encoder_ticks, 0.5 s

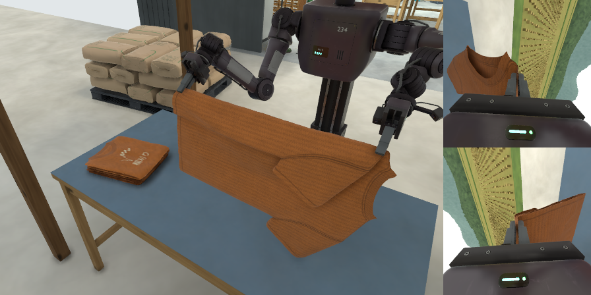R joints 34 -1 26 106 -55 -78 -61, 656 -319 526, 85 -1 -53, -53 0 -85, 5. L joints 110 69 -107 107 -41 -26 28, 658 315 525, 85 0 -53, 53 0 85, 4. Torso joints 943. Base. Camera 1375 351 962, -67 -48 -57, -57 82 -1
2434,2038,2348,3250,1428,1158,1355,5,3305,2834,833,3265,1580,1756,2367,4,943,0,0,2048

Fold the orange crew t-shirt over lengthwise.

2290,2033,2371,3331,1417,1240,1364,7,3237,2913,802,3355,1674,1696,2317,0,944,0,0,2048
